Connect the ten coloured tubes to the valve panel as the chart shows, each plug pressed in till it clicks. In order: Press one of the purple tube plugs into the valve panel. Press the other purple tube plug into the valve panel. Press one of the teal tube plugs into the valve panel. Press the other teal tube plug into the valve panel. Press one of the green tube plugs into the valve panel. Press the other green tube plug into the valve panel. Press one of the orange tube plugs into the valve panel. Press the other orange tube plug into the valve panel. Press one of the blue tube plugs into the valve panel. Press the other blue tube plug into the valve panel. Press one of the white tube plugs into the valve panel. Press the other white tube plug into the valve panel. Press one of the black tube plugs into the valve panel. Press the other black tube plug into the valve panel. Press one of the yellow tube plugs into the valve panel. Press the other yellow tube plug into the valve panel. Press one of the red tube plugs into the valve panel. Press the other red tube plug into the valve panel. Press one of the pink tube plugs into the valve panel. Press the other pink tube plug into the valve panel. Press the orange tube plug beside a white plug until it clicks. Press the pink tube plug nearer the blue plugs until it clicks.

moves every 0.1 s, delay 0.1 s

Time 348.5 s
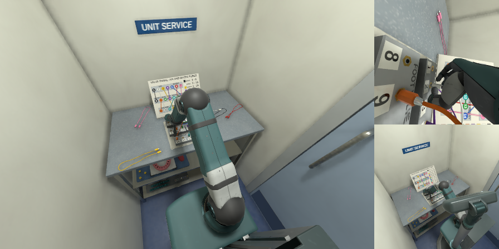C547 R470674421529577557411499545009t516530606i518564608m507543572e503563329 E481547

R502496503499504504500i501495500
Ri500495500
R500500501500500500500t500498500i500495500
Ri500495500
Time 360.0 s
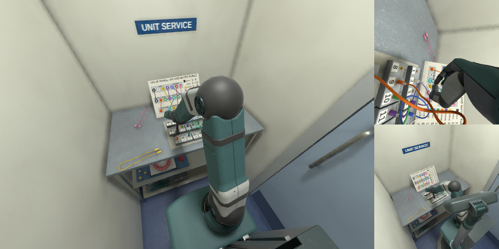C547 R476647397526574562410496542000t517537607i519553608m506543575e514539301 E481547

R501542499t500504499i501495498
R500529500t500504500
R500515500t500505500
Rt501501499i500500499
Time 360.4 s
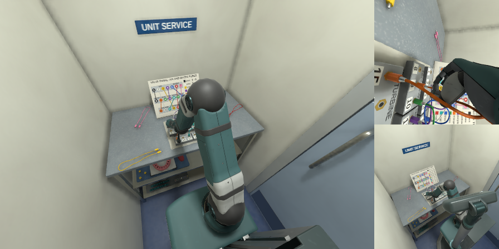C547 R476664396526574562410496543000t517539607i520550608m506543575e509547312 E481547

Rt501502498i500499499m500500497
Rt501502498
hold
Rt500501499i500500499
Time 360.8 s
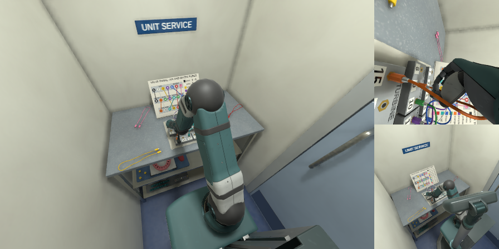C547 R476664396526574562410496543000t518539607i519551608m506543572e509547313 E481547

Rt500496501i499507500m500500501
Rt500491501i499513500m500500502
Rt500490500i498513500
hold
